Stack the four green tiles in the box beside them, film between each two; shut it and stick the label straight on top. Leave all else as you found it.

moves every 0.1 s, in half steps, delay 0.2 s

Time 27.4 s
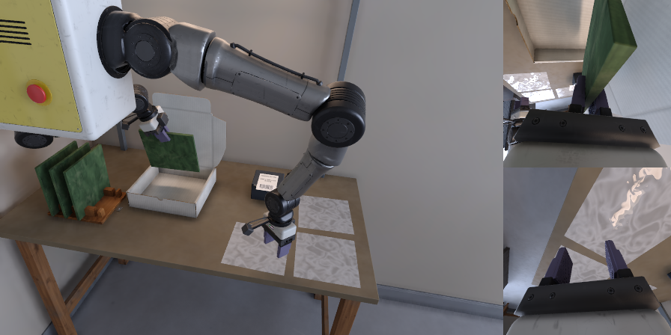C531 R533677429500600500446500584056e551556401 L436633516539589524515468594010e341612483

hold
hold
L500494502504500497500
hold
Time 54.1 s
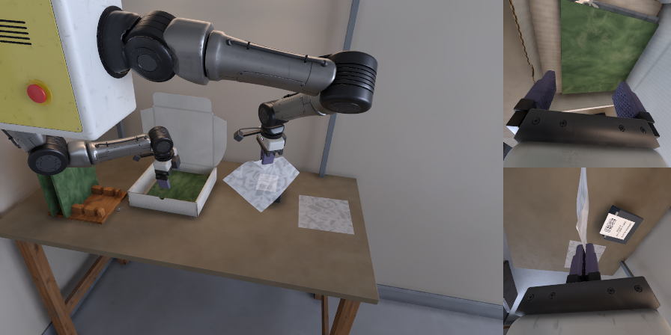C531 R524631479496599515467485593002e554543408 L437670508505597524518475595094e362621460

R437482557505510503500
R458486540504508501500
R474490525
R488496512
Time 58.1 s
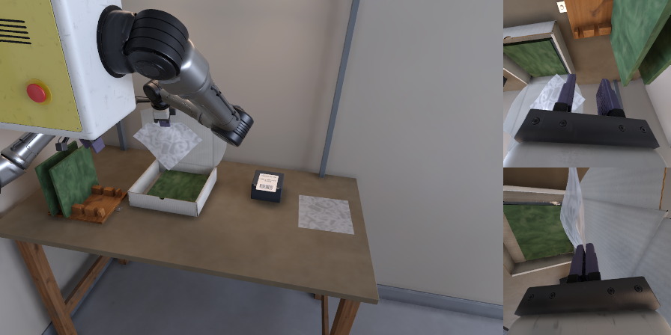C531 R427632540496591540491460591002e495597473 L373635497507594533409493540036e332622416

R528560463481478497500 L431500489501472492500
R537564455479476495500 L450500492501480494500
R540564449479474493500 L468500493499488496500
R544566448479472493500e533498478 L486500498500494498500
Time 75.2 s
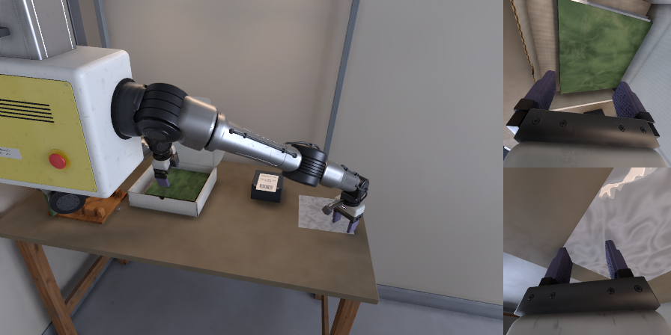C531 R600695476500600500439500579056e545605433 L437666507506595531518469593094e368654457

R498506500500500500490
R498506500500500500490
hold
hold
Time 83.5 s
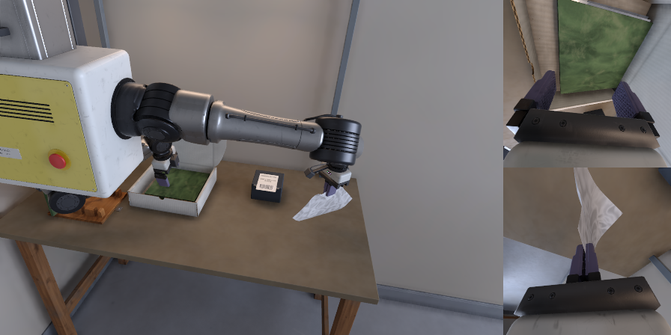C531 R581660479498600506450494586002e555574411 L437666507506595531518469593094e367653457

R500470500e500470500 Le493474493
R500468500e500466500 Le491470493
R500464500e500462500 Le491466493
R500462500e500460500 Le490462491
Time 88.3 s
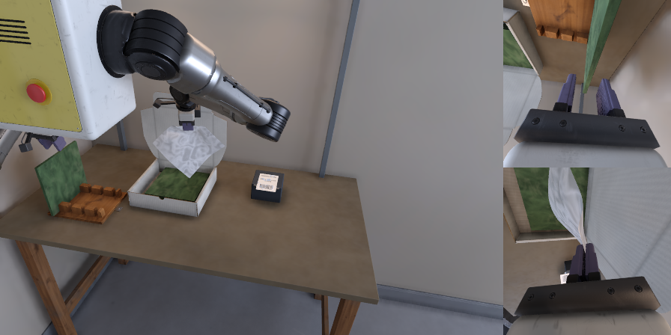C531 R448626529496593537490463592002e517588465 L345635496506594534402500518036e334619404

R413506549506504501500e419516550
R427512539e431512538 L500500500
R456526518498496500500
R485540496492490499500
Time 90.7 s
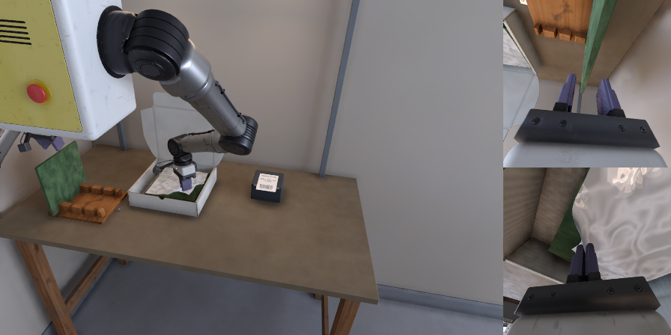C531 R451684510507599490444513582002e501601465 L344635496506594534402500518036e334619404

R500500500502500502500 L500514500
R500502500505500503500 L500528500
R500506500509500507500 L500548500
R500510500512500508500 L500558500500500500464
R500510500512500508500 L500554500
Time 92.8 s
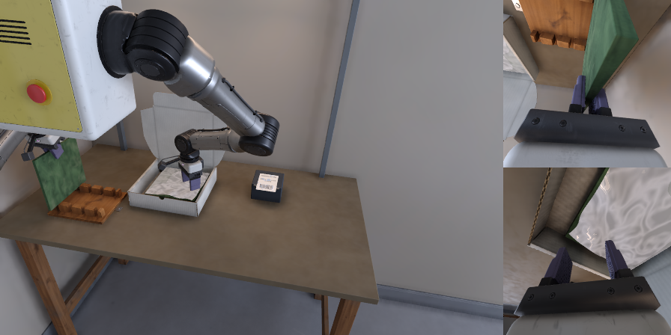C531 R460671504500600500444500583056e520593455 L344639496506594533402500518010e333619404

R532486497 L498468502
R514494498 L498482500
hold
hold
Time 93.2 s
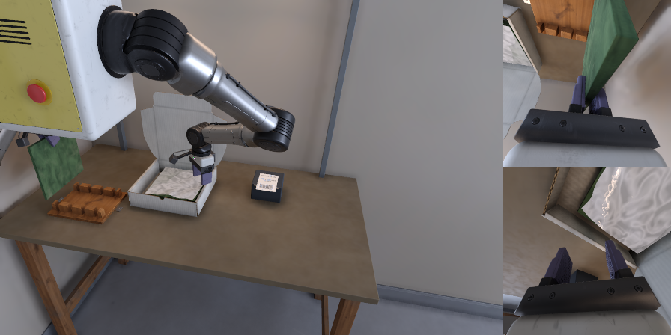C531 R469666502500600500444500583056e525590452 L344631496506594533402500518010e333620406

hold
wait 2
R498502502 L498494502
hold
hold
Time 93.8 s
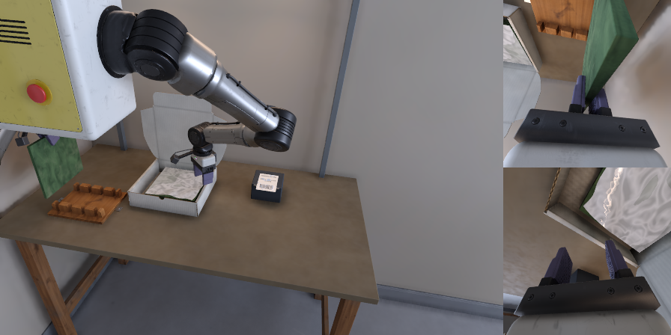C531 R469666502500600500444500583056e526589452 L344630496506594534402500518010e333620407

hold
R510496496500496500500 L513494504502502500500
R519492491500490502538 L530494507502506502500
R539488481500480502500 L555496513504516501500e521508517
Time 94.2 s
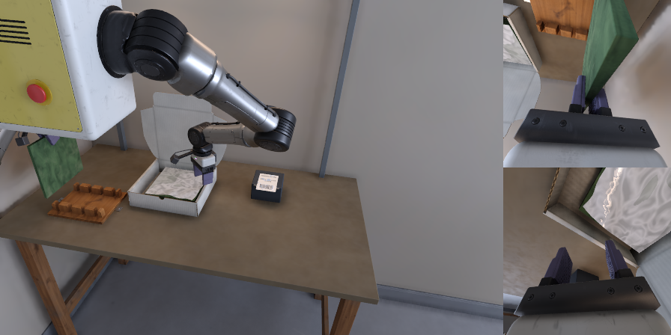C531 R469666502500600500443500582056e526589451 L345630496506594534402500518010e333620407

R552484473501472504500e546460472 L574496518504524501500e522508523
R562480473503466506500e550452469 L580496519506530501500e515508528
R562478481503464506500 L576496520507532503500
R555480491501464504500 L570496519509534505500
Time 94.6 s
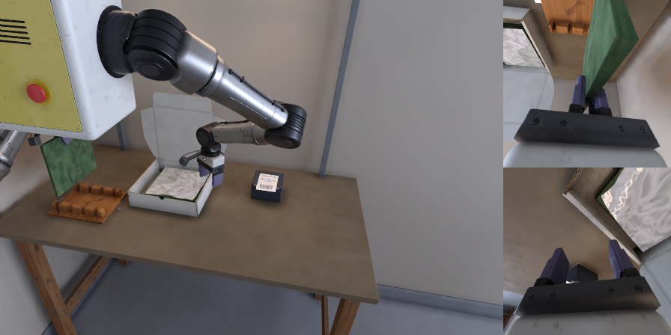C531 R480663497497600501429497570076e535582446 L359631500510593535406497533010e337622412

R549480504501464504500 L568494517509536505500
R548478518501464506500 L568494517507536505500
R545478529501464506500 L568494517507536505500
R542478535503464506500 L570494517509536505500
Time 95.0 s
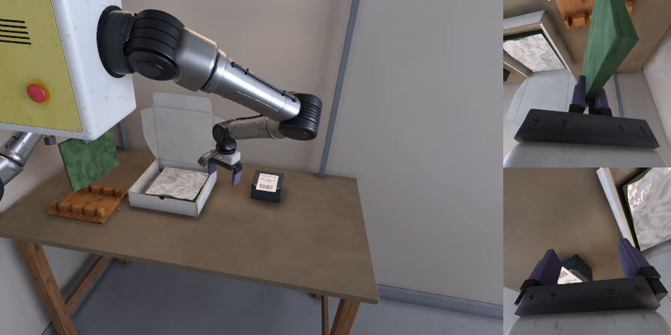C531 R491659497493600501413494548094e541574442 L374631503516592537418492556010e337624419

R541478536503464506500 L568496517509536505500
R541478536501462504500 L568496517509534505500
R541478540501462504500 L570494517507534505500
R536478547503464504500 L570494517507536503500
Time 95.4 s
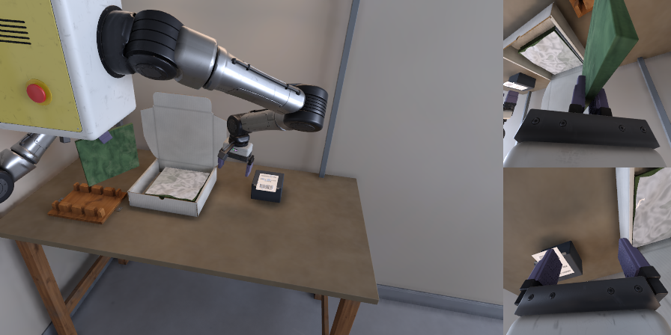C531 R499655503490599500404490527094e543570443 L387631506521591537433486573010e338625426

R533480553503464506500 L570494517509536503500
R529480566501464506500 L568496517509536505500e522500545
R525478577501464504500 L568494517509536505500
R519478588503466504500e470498564 L570494517509536505500
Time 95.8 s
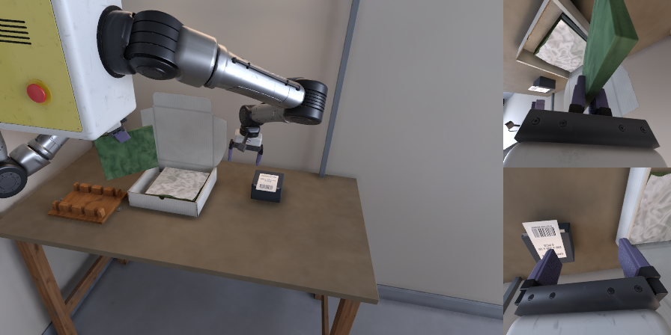C531 R506650513486599498401486500094e542567447 L402632510528590534455481587010e341625436

R515480591503468504500e463500571 L568494517509534505500
R512484581503472504500 L568496517509534505500
R509488563500478502500 L570494517509536503500
R504492538500486500500 L567494515509536503500
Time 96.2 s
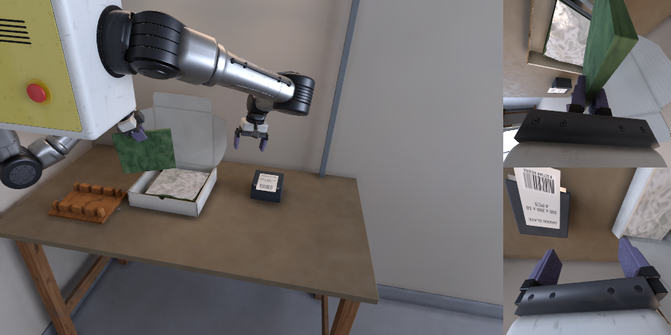C531 R511645533484599495405483474094e534567462 L418632514534589530483474595010e347624450

R501496520502494500500 L565494515509534505500
R503498508502498500500 L559494514509530505500
L553494511507526503500
L536494508504518501500
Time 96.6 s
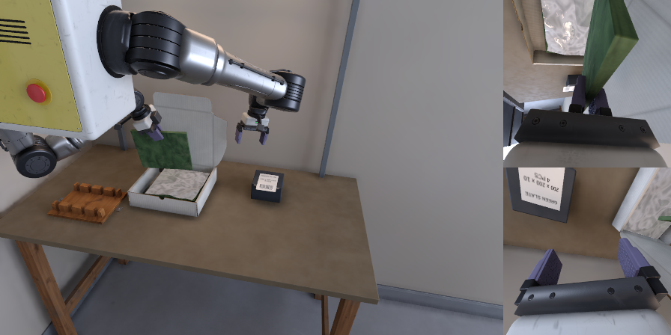C531 R511644538484598494407483468094e531568467 L432632517538589525509469595010e353621460

L519494505504510499500
L509492503
L502492502502502500500
hold
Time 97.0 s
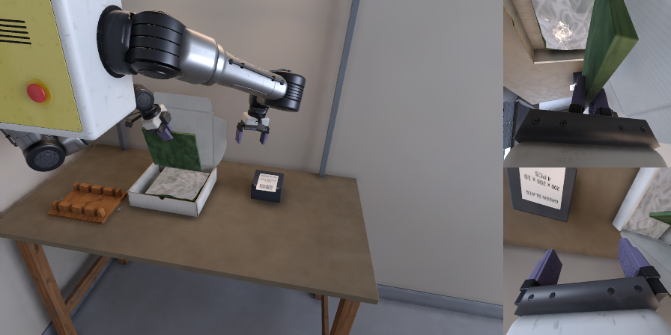C531 R511644538484598494407483468094e531568467 L437633518539589523518468593010e356620464

R500500502
L500494500504500497500
Le480494524
Le459482558
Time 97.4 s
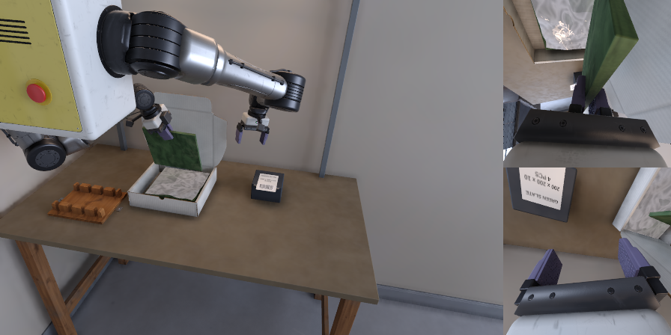C531 R511644538484599494407483468094e531568467 L438632518539589523518468593010e356620465

Le448472578
Le451464579
Le456458578
Le462452577
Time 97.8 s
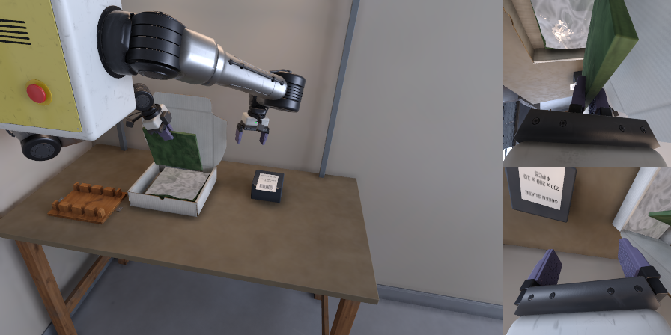C531 R511645539484598495407483468094e531568467 L438632518540589523518467593010e349617474

Le466448577
Le472444574
L498494502e480448562
L498494502e490468536
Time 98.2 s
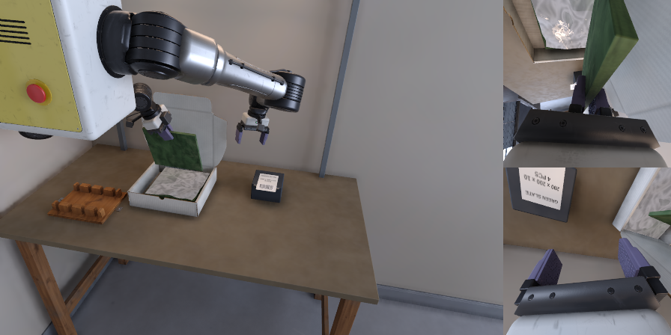C531 R511645539484599494407483468094e531568467 L438632518540589523518468593010e341607490

L498494502
hold
hold
hold
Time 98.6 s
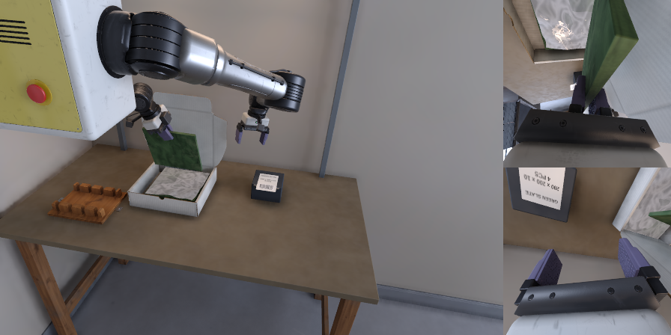C531 R511645538484598494407483468094e531568467 L438632518540589523518467593010e339601498

L502502510504500499500
L503514520506500499500
L506530535510500498500
L508540545514500498500
L507542543512500498500
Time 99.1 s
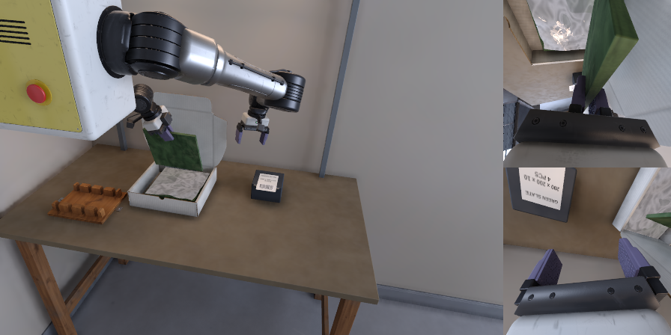C531 R511645538484599494407483468094e531568467 L438634520540588525518466592010e339601498

L506538534510500498500
L503530518510500498500
L501522504510500498500
L498516486516498497500
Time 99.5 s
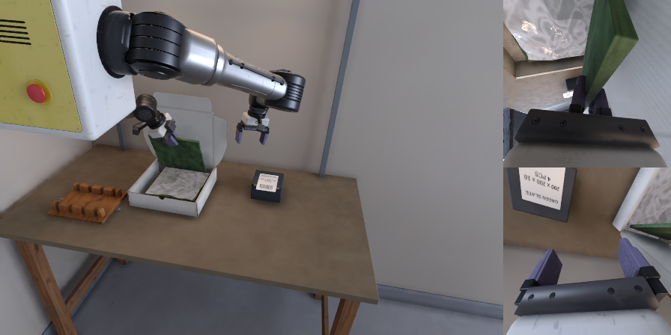C531 R511644539484599494407483468094e531568467 L440644528541586531518460590010e341602497

L496518476522498496540
L496518474520498501540
L497514482517496503540
L498512488513494508540
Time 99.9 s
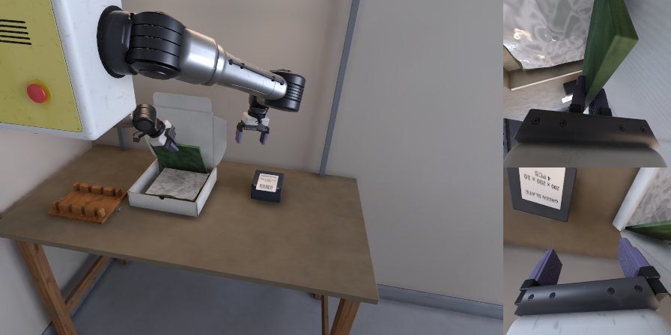C531 R511644539484598494407483468094e531568467 L439649526542581540516450585010e340605492

L496510490512494510540
L498510490510494509540
L498512490512492508540
L498516488512490510540
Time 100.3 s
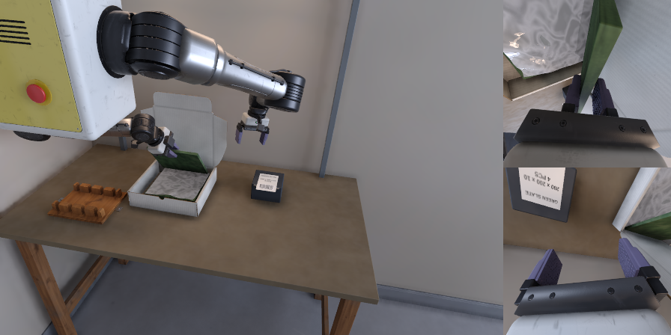C531 R511645539484598494407483468094e531568467 L439652523538577551515440579032e341609487

L500522486508488513540
L499536482507484519537
L498548478506482521500
L500554476503484518500
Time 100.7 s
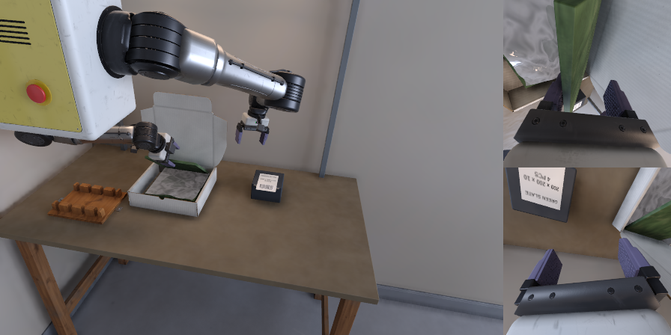C531 R511645538484598494407483468094e531568467 L438656520528576559514436575072e346612483

L498554478502488514500
L497550482
L497546484
L498538490498500500500
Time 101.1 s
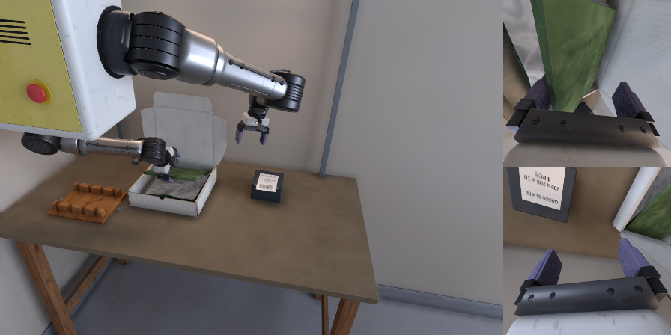C531 R511645538484599494407483468094e531568467 L438666515514576563514435575094e352615478

L499532492e508500497
L501522492494500501500
L498512490490500502500
L498506486487500504500
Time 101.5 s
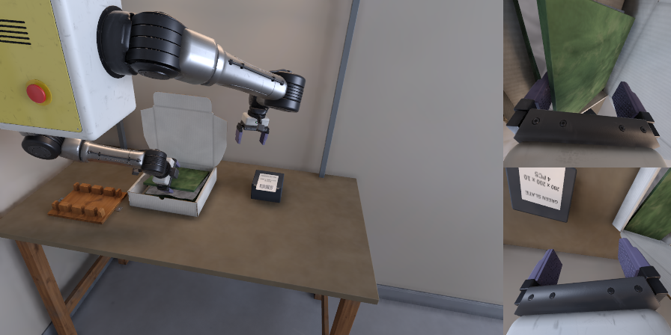C531 R511645538484599494407483468094e531568467 L437675512513576563514435575094e354616475

L498506486487500504500
L498504488486500502500
L498498488486500502500
L498474490485500505500
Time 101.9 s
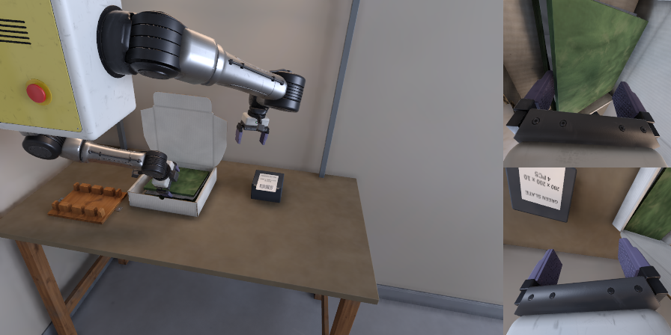C531 R511645539484598494407483468094e531568467 L437678510511581557515442580094e354616474

L499448492483500505500
L497440494482500503500
L497442496484500503500
L497456496488500504500
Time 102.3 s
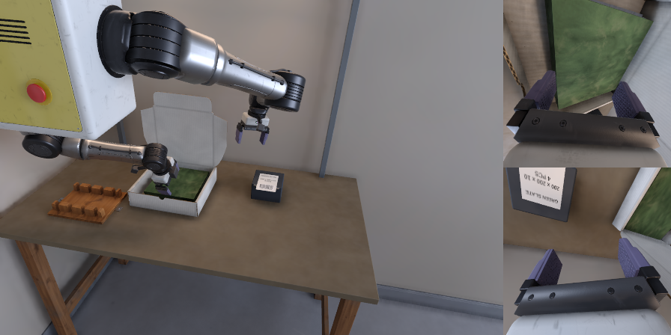C531 R512644539484599495407483468094e531568467 L437671507509588547517453586094e352615477

L500470498492500501500
L500486500496500501500
hold
hold
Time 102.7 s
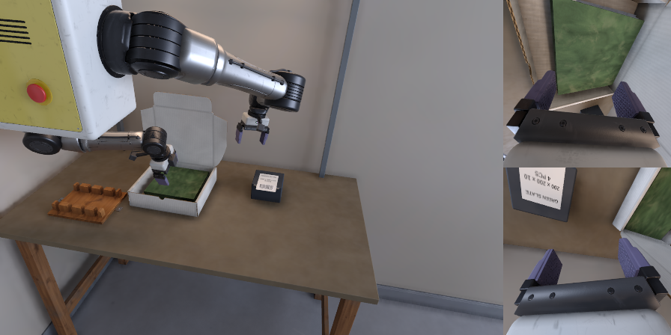C531 R512644539484599495407483468094e531568467 L436663507508592539517460590094e352614479

hold
hold
hold
L502500498
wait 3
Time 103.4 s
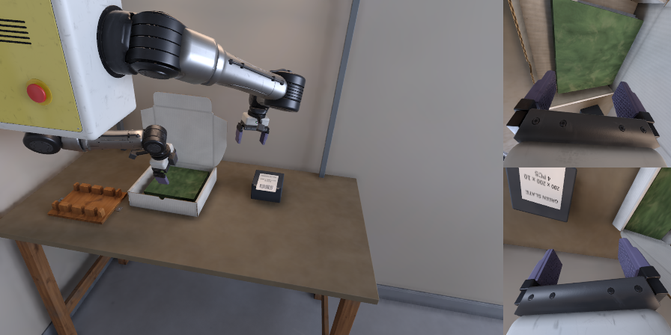C531 R511644539484599495407483468094e531568467 L436663507508592539517460590094e352614479

L501488506502500500500
L502472514506500499480
L505446530512500498500
L507424541516500497500
L508408549518500497500
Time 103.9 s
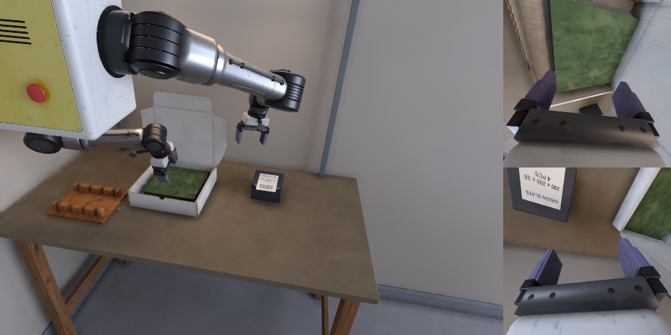C531 R512644539484599495407483468094e531568467 L437660508508591541517458589094e352614480

L508404549520500497500e505472544
L510402549522500496500
L511402551520500497500
L511402551520500497500
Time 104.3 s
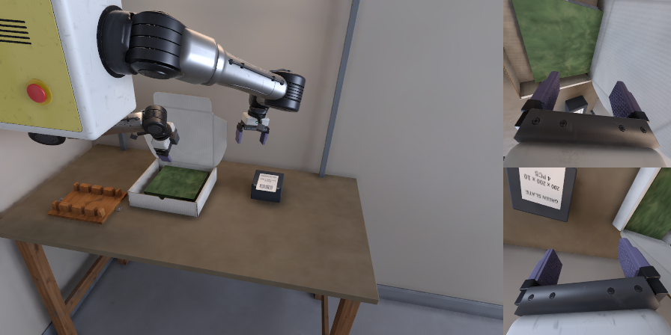C531 R512644539484599495407483468094e531568467 L439639519510584554516445582075e353608489

L509402551519500495500
L508402549521500494500
L510404549520500497500
L509414543518498497500
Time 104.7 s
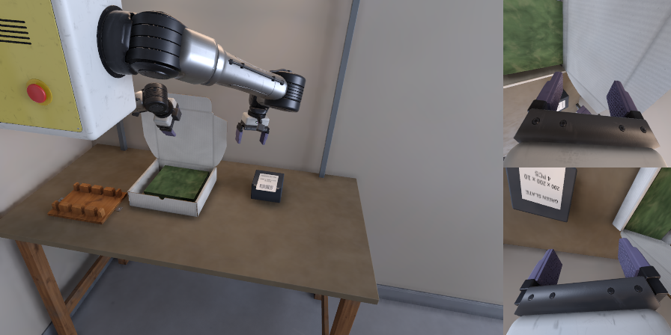C531 R512644539484599495407483468094e531568467 L440621528513576564514435575074e354603496

L508428537516498497500
L504450526512500498500
L503468516
L501486508502500500500
